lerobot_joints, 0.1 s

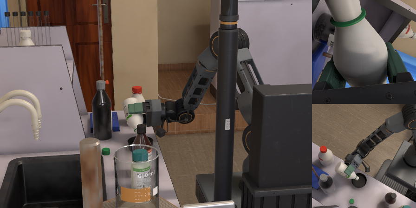R joints -34 25 125 121 71 -100, 373 390 100, 5 100 -3, -58 5 81, 57. Torso joints 447. Camera -1371 528 721, 94 -12 -32, -13 -99 -1
{"j1.pos": -33.5, "j2.pos": 25.1, "j3.pos": 124.8, "j4.pos": 121.4, "j5.pos": 71.0, "j6.pos": -100.0, "grip.pos": 61, "t1.pos": 446.8}

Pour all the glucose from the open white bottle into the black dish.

{"j1.pos": -34.1, "j2.pos": 23.1, "j3.pos": 125.9, "j4.pos": 121.5, "j5.pos": 70.6, "j6.pos": -106.3, "grip.pos": 50, "t1.pos": 446.8}
